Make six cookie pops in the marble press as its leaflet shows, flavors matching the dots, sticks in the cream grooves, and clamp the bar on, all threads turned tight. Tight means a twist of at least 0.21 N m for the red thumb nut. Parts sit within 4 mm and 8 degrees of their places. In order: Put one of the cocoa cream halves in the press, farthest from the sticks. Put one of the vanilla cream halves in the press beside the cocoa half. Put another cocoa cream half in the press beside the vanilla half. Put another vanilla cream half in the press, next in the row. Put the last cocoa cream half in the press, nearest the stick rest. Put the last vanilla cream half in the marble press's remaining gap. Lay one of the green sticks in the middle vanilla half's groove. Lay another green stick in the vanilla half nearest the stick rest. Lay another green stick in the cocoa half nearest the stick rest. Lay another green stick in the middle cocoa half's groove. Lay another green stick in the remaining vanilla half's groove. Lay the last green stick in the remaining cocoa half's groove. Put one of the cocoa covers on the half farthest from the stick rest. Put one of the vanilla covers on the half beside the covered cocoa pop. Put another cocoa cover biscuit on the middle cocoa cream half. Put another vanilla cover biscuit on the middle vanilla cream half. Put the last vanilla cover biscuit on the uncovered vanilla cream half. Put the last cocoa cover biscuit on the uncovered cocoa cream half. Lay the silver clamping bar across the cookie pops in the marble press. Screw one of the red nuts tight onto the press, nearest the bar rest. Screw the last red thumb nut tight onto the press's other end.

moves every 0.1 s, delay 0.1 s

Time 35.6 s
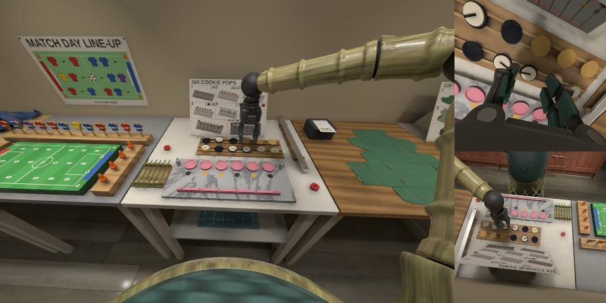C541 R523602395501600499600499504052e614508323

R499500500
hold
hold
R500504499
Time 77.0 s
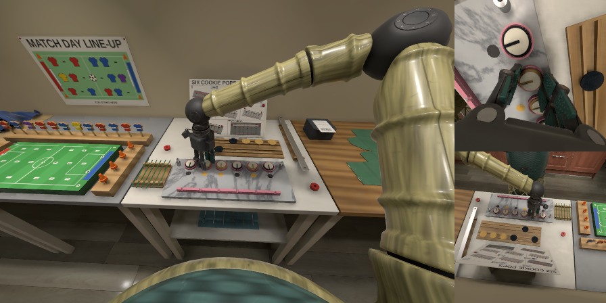C541 R476613367500600501562500579042e583509338

hold
hold
R499500500500500500510
hold
R500500500
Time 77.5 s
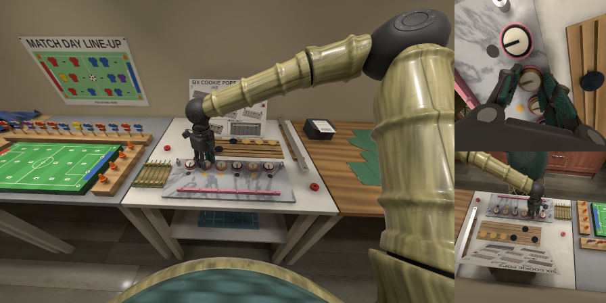C541 R476613367500600501562500579042e583509338

hold
R500497500
R499492500
R496486499500504500500
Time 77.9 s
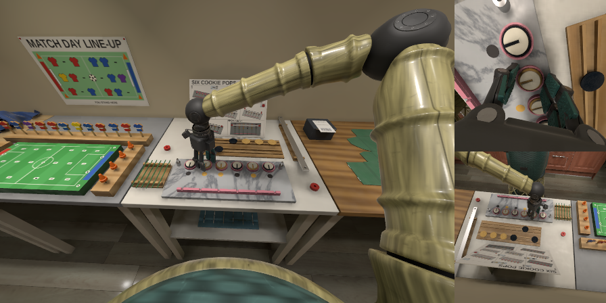C541 R476612367500600501562500579052e583509338

R491480497500511500500
R479481494500518500500e481484494
R462487490500525500500e463484496
R451494488500530500500e449483496
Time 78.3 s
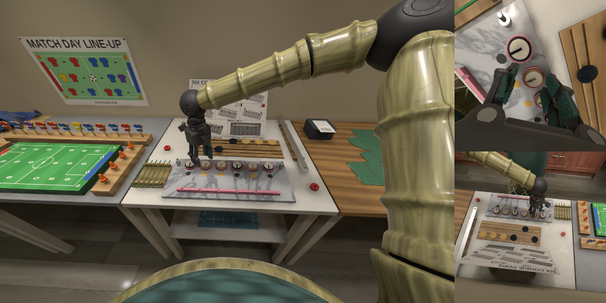C541 R471605365500600501573500568052e579503335

R446498487501532500500e443483495
R447500487501531500500e443485493
R450501487500530501500e445488491
R457501489500526501500e454491490
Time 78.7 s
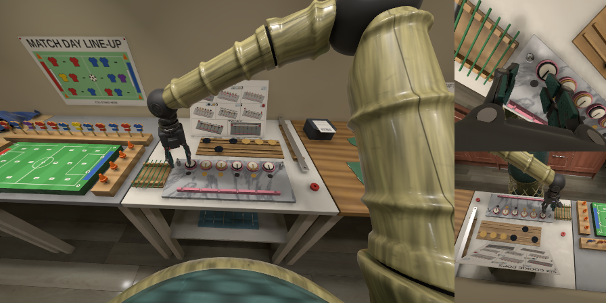C541 R448603360500600501596499527052e555496333

R468500491500519501500e465494491
R480500495500512501500e479497494
R492500498e492499498
hold
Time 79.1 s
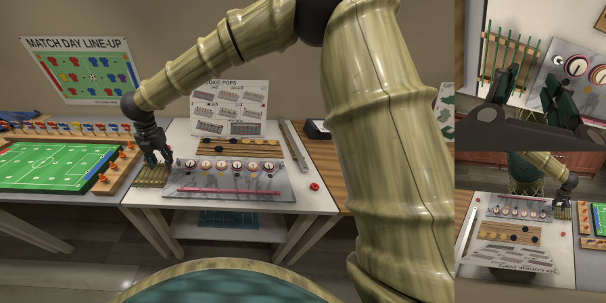C541 R433603356500600501600500496052e538493329

hold
hold
R500506500500501500460
R500513500500501500460
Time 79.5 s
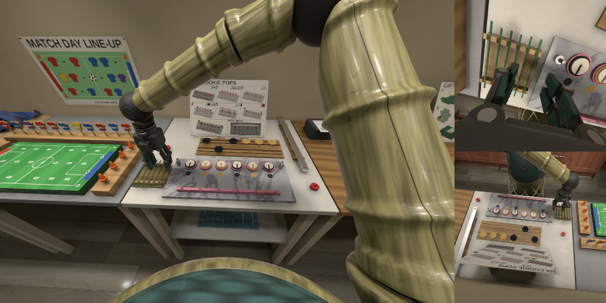C541 R433603356500600501600500496052e538493329

R500516500500501500463e496506504
R500515500e497506505
R501513500e497505504
R500511500e497504502
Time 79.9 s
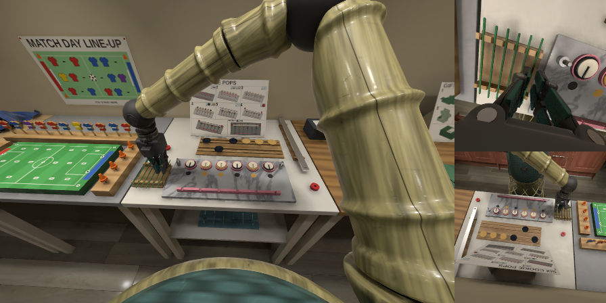C541 R433610356500600500600500494012e536495331

R500508500e498503502
R500506500e499502502
R500504500e499501501
Re499501500
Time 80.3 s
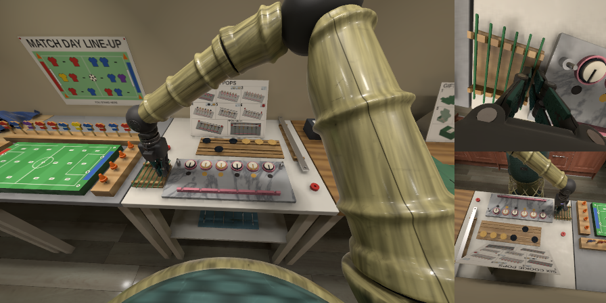C541 R433614356499600500600501494009e535497332

hold
R500500500
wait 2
R500500500500500500491
hold
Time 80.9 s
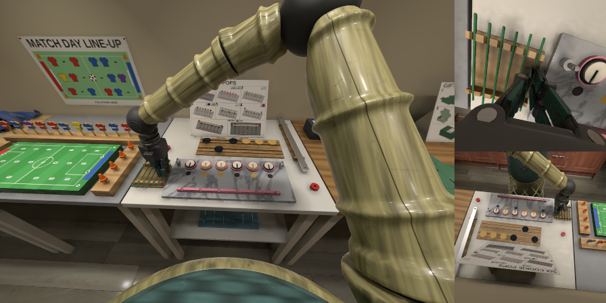C541 R433614356500600500600501494009e535497332

hold
hold
R500499499
R500495499
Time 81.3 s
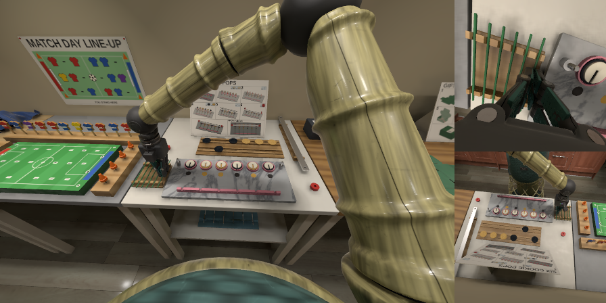C541 R433614356499600500600501494003e535497332

R501489500
R506481499e511492495
R513476498e519488493
R531480495e532485492
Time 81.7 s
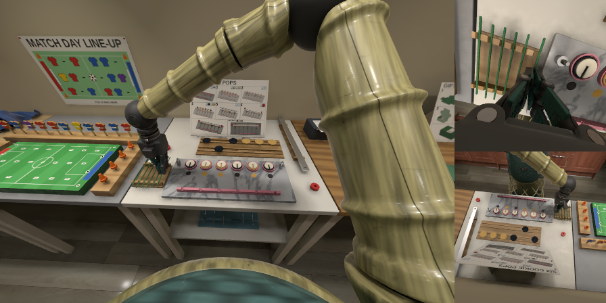C541 R435608356499600501600501494003e538494331

R548488493e545485492
R557494492e551487491
R559498491e552490490
R557500491e551492488
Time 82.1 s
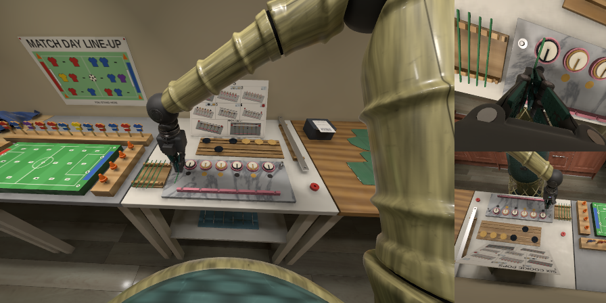C541 R459604352499600501600501494003e561487325

R557501492e550494486
R556503492e549496486
R553504492e545498486
R541506493e535500490
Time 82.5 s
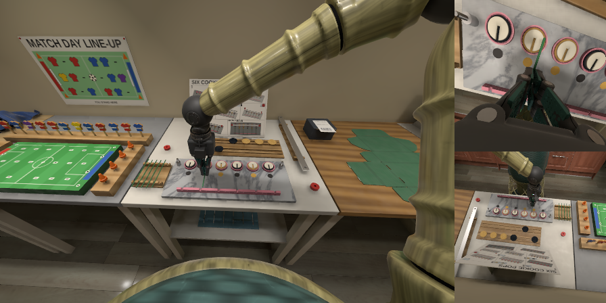C541 R483604348499600501600501494003e583485318

R529508496e523501494
R515506498e510501497
hold
hold
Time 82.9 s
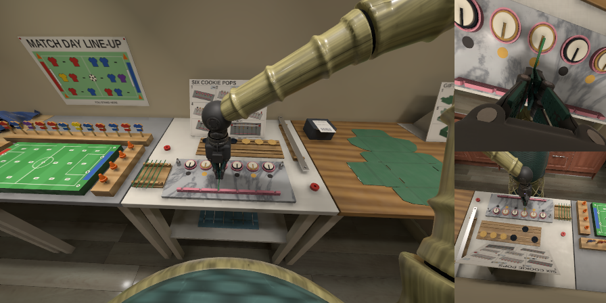C541 R491607347499600501600501494003e590485316

hold
R500505501
R500510502
R500511501
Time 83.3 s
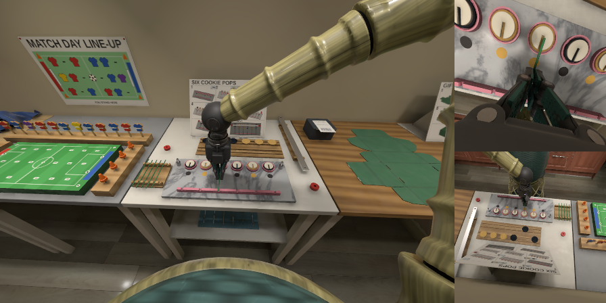C541 R491608347500600501600500494003e589486317

R500510500
R500508500
R500506500
hold
